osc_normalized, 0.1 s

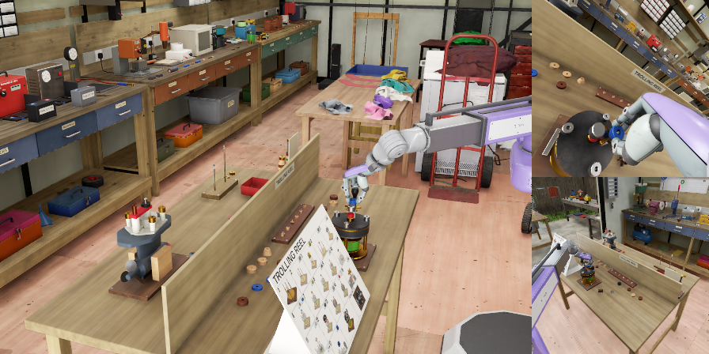R 614 474 188, 0 1 -100, 95 -30 0, 15, tips 11 33 121, 25 61 123, 6 65 123, -8 29 69, -17 31 60. Base. Camera 279 2129 907, 33 -87 -36, -93 -36 0

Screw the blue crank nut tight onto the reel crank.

[0.000, -0.004, -0.001, -0.007, 0.000, -0.158, 1.00, 0.002, -0.012, 0.006, 0.000, 0.009, 0.006, -0.001, 0.008, 0.011, 0.000, 0.004, -0.006, -0.001, 0.000, -0.007, 0.000, 0.000, 0.000]
